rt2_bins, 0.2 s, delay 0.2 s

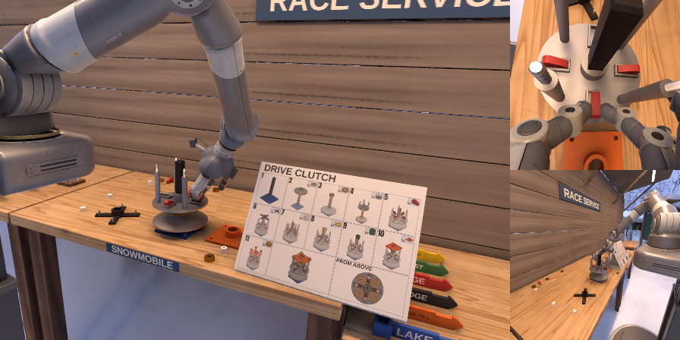R 482 -110 141, 8 54 -84, 98 11 16, 7, tips 0 -15 176, 30 94 177, 0 15 177, -30 94 176. Base. Camera -293 -740 496, 84 48 -27, 50 -86 5

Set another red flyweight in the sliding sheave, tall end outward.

0 128 128 128 130 128 128 255 128 128 128 128 128 128 128 128 128 128 128 128 128 128 128
